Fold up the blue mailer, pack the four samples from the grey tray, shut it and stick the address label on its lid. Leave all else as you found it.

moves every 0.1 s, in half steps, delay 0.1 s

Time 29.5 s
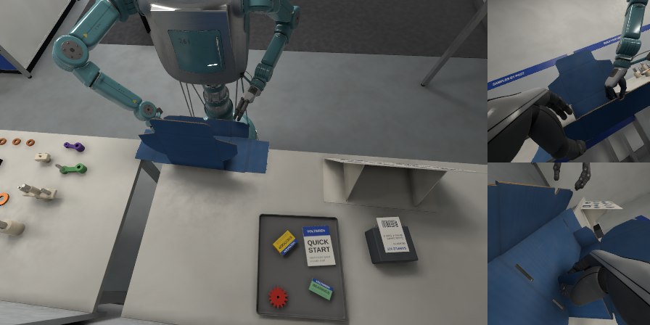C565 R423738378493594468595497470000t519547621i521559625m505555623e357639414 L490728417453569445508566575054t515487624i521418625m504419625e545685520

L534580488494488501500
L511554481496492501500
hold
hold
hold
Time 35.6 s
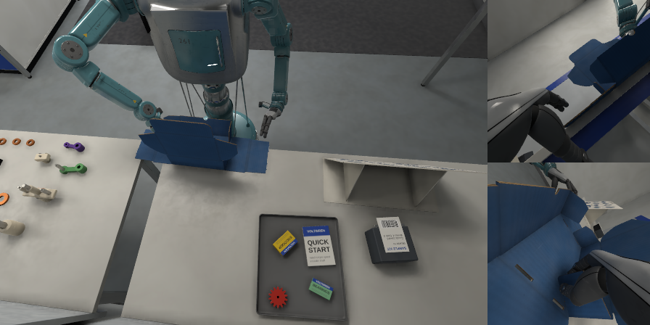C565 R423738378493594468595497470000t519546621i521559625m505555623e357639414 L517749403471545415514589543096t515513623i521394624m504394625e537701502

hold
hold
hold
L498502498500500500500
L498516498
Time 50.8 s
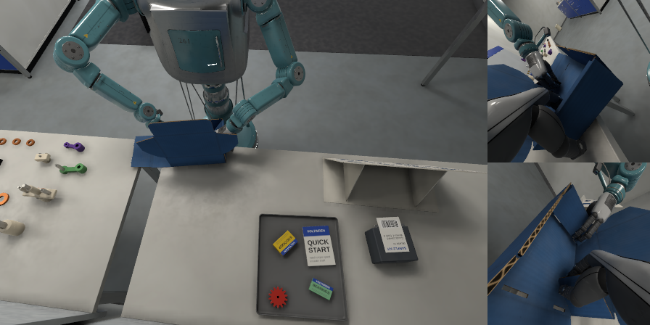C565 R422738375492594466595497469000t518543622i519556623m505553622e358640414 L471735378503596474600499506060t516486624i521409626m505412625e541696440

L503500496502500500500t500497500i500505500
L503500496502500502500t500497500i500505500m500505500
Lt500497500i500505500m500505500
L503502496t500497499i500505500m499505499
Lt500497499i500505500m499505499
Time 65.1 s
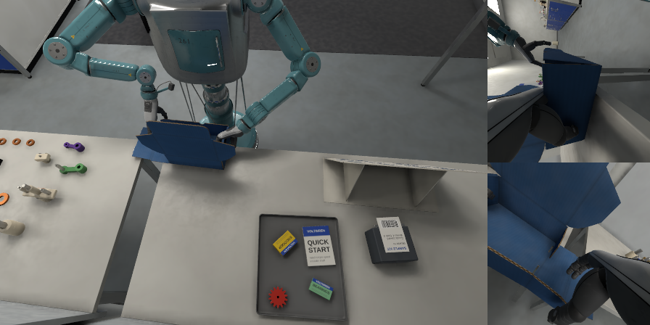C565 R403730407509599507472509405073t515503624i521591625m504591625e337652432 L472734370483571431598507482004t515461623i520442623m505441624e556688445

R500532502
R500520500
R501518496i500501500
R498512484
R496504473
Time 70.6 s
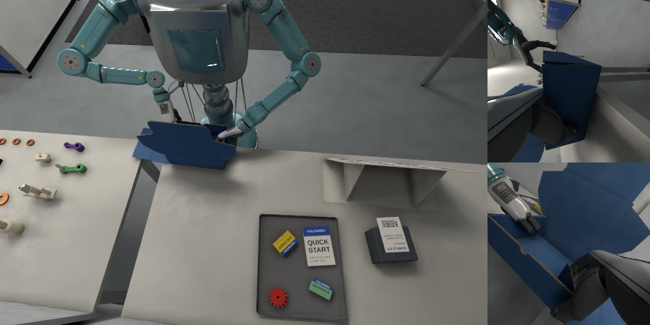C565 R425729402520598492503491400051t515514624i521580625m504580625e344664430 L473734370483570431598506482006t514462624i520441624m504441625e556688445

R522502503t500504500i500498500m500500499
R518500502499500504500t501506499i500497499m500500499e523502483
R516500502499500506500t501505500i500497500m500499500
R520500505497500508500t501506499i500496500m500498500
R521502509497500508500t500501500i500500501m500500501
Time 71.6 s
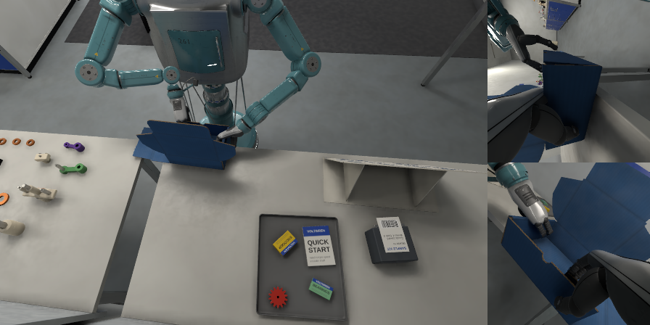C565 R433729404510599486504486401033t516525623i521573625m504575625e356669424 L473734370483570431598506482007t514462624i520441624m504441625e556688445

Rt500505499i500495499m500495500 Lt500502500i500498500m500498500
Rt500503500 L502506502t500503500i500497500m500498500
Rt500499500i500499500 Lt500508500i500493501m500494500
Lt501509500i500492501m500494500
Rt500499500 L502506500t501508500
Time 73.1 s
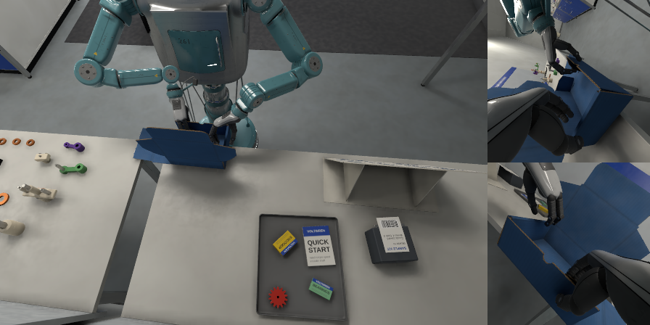C565 R431726402513598487503486401025t516528623i521568625m504568624e353666425 L473716378497589455600504501042t515482624i521424625m504424625e555686439

R468450498509502465500e418456541 L469502502522470503500
R466452501507504467500 L471504502520470505500
R461466505492506483500t499496501i500503501m500504501 L471504502520470505500
R457484508476510499500t499487501i501511501m500512501 L471504502522470505500
R453494508469512508500t499481501i501516501m500516501 L471504502522470505500
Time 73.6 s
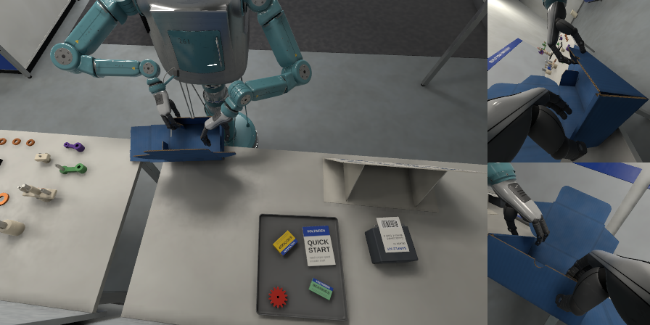C565 R423716403532594485497485401028t516526624i521570625m504570625e338660434 L466717380503596471596505526057t515489624i521417625m504418625e546690436

R451494507468514510500t500484500i500515500m500514500 L474506500522470505500t500502500i500498500m500498500
R451494507468514510500t500490500i500509500e486516530 L482524500521472507500t500503500m500497500
R450500509466512510500i500503500m500503500e488516531 L490542497523474511500
R446530525466508512500e488528545 L494552497522474513500
R440564542466506516500e491540553 L492560497524474513500t503498501
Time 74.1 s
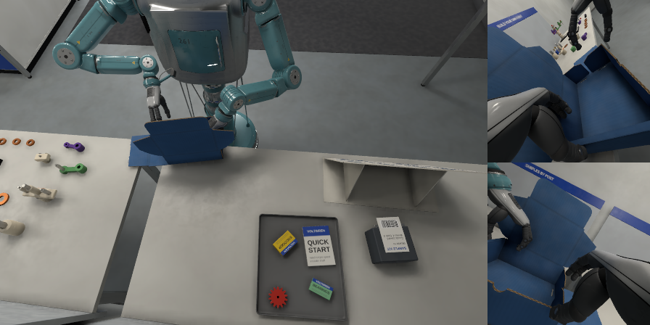C565 R410715404521587455489456411063t515508624i521586626m504586625e332664444 L461723380501600492586503551063t514493624i521415625m504415625e537695436

R438580552465504518500e494548562 L493554495522474513500
R438582554463502517500e499550566 L494552497520476513500
R438582554463500517500e503552569 L496546497513486508500
R438580552464500515500e511552564 L497536495t501499500
R437580550466502516500e520552559 L496534497
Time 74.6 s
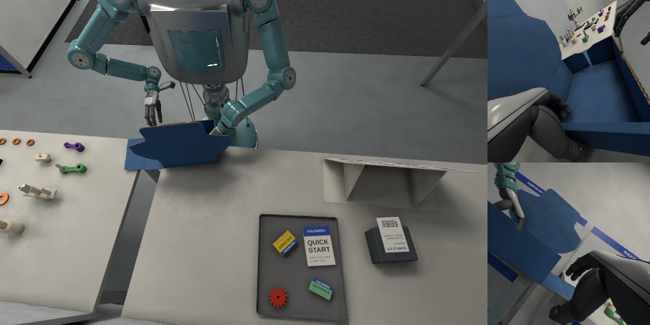C565 R391737418507568427496427432063t515508624i521586626m504586626e332679463 L459737380491599508575501566063t515493625i521415625m504415625e532700441

R441574547468502516500e529552554 L496534497t500499500
R461548531480502511500e521534537 L496524499
L500522502502500498500
Lm499497502
Lm499496502
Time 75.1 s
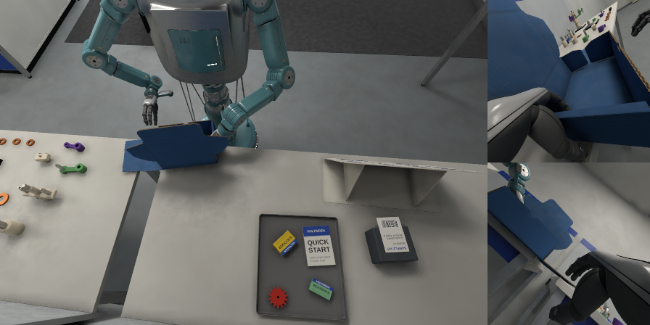C565 R383747424502556417501417444063t515508624i521586626m504586626e336686471 L458739379489599506575504566061t515492625i521415625m505417624e532700442

hold
Lm499495502
R499500496 Lm499494502
Lt499498500
Lm499493503
R498500498
Lm498492503
Lm498491503
L502510502t501499500i500501501m499498502
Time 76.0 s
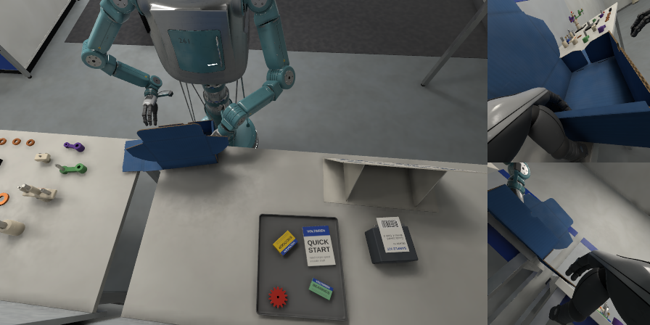C565 R383747424501556417501417444063t515508624i521586626m504586626e335686471 L458739379489599506575505566061t514492624i521415625m504417624e532700442

L504492503t501493500i500505501m500501501
L504482501499506494500i500505500m500502500
L504482501489518492500t501494500i500505500m500504499
L503488505483528490500t500493499i500505499m500505499
L503494505483532490500t500501500i500501500m500501500
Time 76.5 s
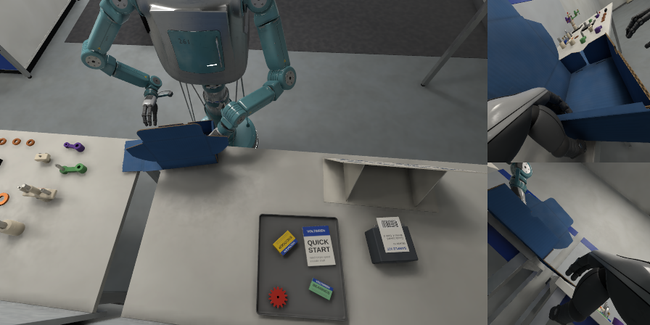C565 R382747423501556417501417444063t515508624i521586626m504586626e335686471 L459736379492600504579504561052t515486624i521420625m504418625e533699440

L502496500489520492500t500497500i500505500m500504500
L502498500496508497500t500497500i500504500m500504500
Lt500496500i500505500
Lt500496500i501505500m500504500
Lt500497500i501505500m500504500
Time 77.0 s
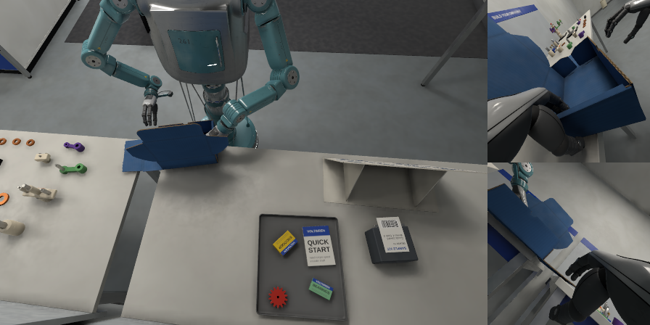C565 R382747424501556417501417444063t515508624i521586626m504586626e335686471 L460735380497600497588504548040t515481624i521427625m504424625e535697439

Lt500497500i500505500m500504500
Lt500496500i500505500m500504500
Li500505500m500504500
Lt500496500i500505500m500504500
L500500500498502500500t500496500i500505500m500504500
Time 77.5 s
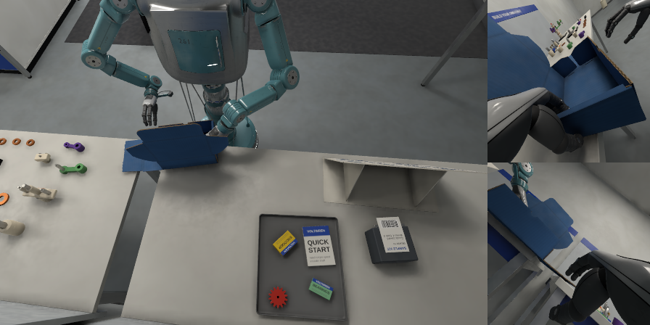C565 R382747424501556417501417444063t515508624i521586626m504586626e335686471 L460735380497600497587504548029t516476624i521434625m504430625e535697439

L500500500496506497500t500496500i500505500m500504500
L502498500491514495500t500501500i500505500m500504500
L502496502485524492500i500505500m500504500
L503496505481532491500i500505500m500504500
L505494505481532491500i500506500m500504500
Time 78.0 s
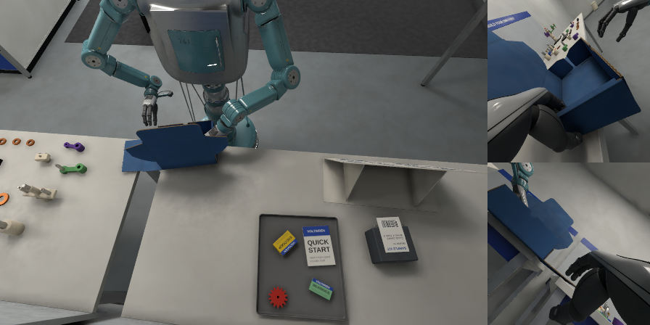C565 R382747424501556417501417444063t515508624i521586626m504586626e335686471 L460735380501599489593503536021t515475624i521442626m504436625e538695437

R500502500 L505496505481532491500i500506500m500504500
L506496503483532492500i500501500m500504500
L504496503489522492500m500504500
Lt500496500i500504499m501500500
L500500500t500488498i499506497m500501499
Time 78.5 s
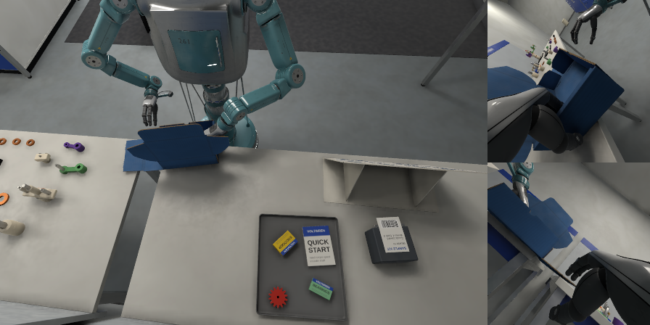C565 R382747423501556417501417444063t515508624i521586626m504586626e335686471 L462733380503597475599500512017t515475624i521446626m504442625e540693435

L500502498500500500500t501479495i499511495m500504498
Lt502475491i498517492m500507497
Lt502479492
Lt502480492i498520492m500505498
Li497520491
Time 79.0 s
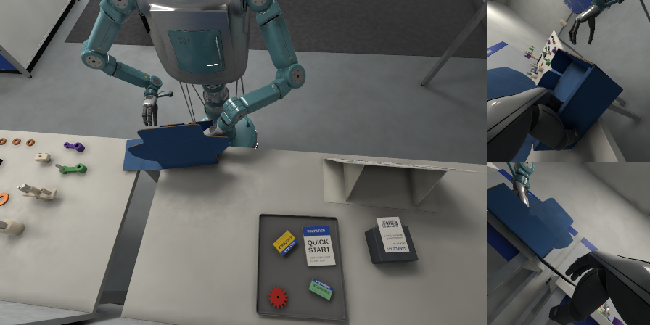C565 R382747424501556417501417444063t515508624i521586626m504586626e335686471 L462734380503597474599500512005t516467623i522449625m504446623e540693435

Lt502479492
hold
hold
L506500497500502500500
L513500494500506500500
L520500487500510500500
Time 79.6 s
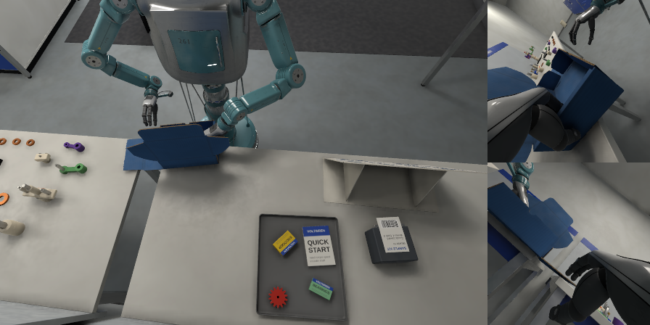C565 R382747424501556417501417444063t515508624i521586626m504586626e335686471 L463733379503597475599500510005t515468623i521450625m504448623e541692435

L525500481500512500500
L529500480500514500500
L531500478498516500500
L531500478498516500500
L529500478500516500500
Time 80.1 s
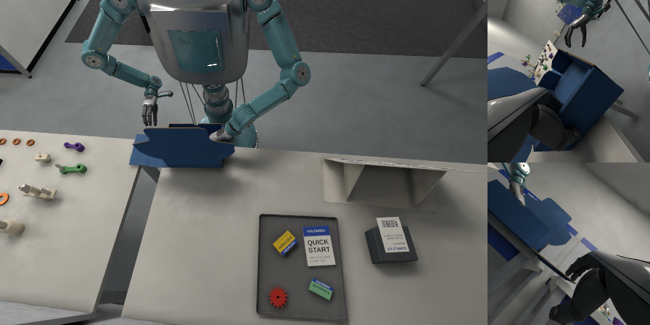C565 R382747424501556417501417444063t515508624i521586626m504586626e335686471 L469733374499596474600500499005t515468623i521450625m504448623e544689433

L527500481500512498500
L520500487500510500500
L511498491500506500500
hold
hold
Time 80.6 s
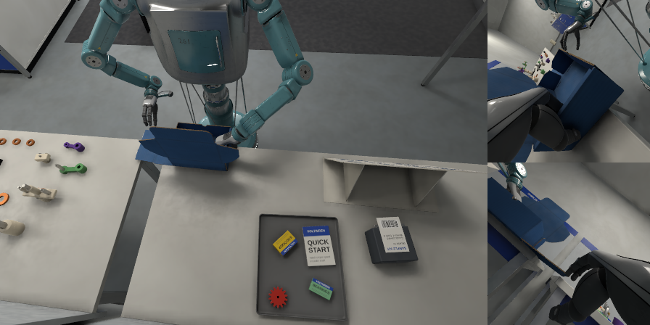C565 R382747424501556417501417444063t515508624i521586626m504586626e335686471 L474733371497597474599500490005t515468623i521450625m504448623e546686431

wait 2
Lt503478492i498519491m500502499
R500498502 L499500504
hold
R500500502
hold
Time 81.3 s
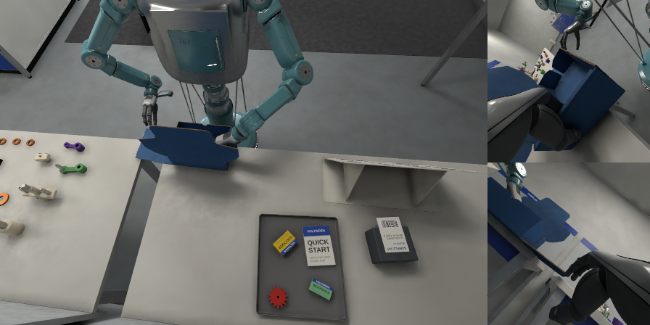C565 R382747424501556417501417444063t515508624i521586626m504586626e335686471 L474733371497597474600500490005t515468624i522450625m504448623e546686431

hold
L502500500
L504500499t502485495i498513494m500501500
L504500499t501495499i499504499
Lt500501500i499499500m500499500
Lt499501500i499499500
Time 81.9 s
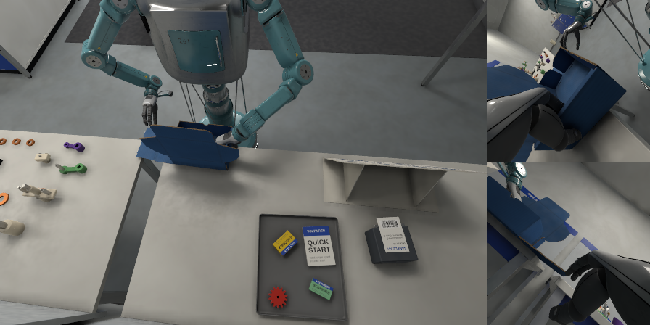C565 R382747424501556417501417444063t515508624i521586626m504586626e335686471 L475733371497597474600501490005t516469624i524450625m504447623e546686431

Lt499501500i500498500m500498500
Lt500502500i500498500m500497500
Lt500505500i500493500m500493501
Lt500508500i500482499m500489501
Lt500505500i499484499m500490501
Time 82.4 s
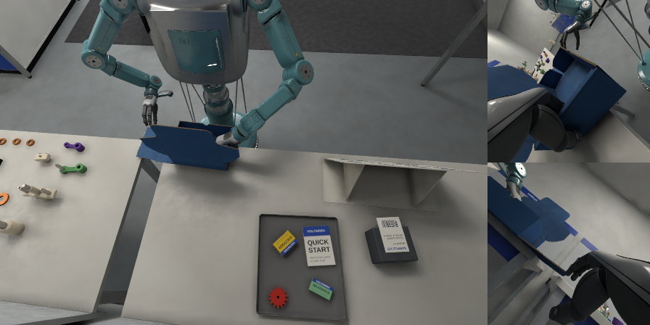C565 R382747424501556417501417444063t515508624i521586626m504586626e335686471 L475733371497597474599500490015t516474624i523445626m504442624e547686431

Lt500501500i499490500m500493501
L500496502i499497500m500495501
L501472508t500504500i499494500m500492501
L504444515500498502500t500510500i499489500m500487500
L506430519i500489500
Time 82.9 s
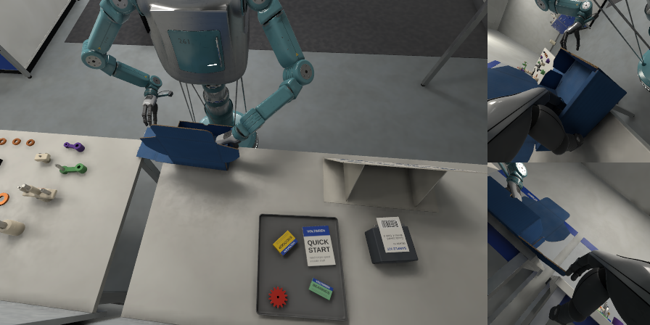C565 R382747424501556417501417444063t515508624i521586626m504586626e335686471 L475729372497596474600500490034t516478624i521429625m504429625e549684431

L504432519502496502500t500501500i500499500m500498500
L498446514506486503500t500503500i500497500m500497500
L493460509508478503500t500507500i500493500m500493500
L491466509510474503500
L489468509510472503500
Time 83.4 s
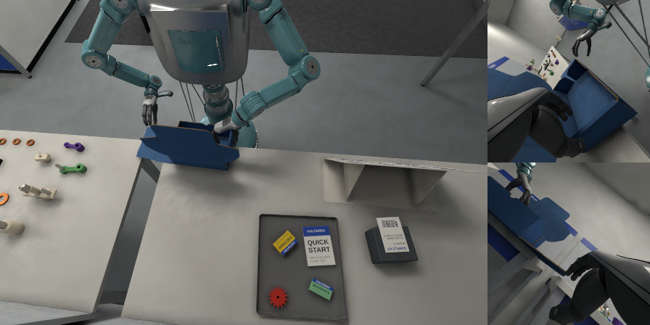C565 R382747424501556417501417444063t515508624i521586626m504586626e335686471 L475715376498597477600503502055t515488624i521418625m504418625e552682431

L481482507512468504500
L469494506512466504500
L465502507512466504500
L463504507512466504500
L465504507514466504500
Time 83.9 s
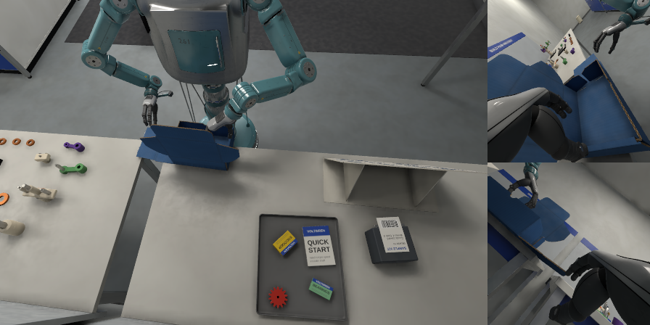C565 R382747424501556417501417444063t515508624i521586626m504586626e335686471 L468712378500599487595504532062t515492624i521415625m504415625e546685430

L467510506514466504500
L480544501515468508500
L492584499519470511500
L500604498521472511500
L501600496519474511500
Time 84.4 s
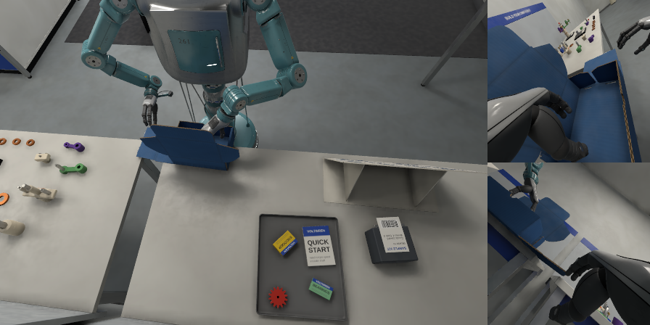C565 R382747424501556417501417444063t515508624i521586626m504586626e335686471 L462724380495600502581503558062t515492624i521415625m504415625e540693435

R500500500 L499576496511482508500
L496548497
L496534497
L496530497
L500524500
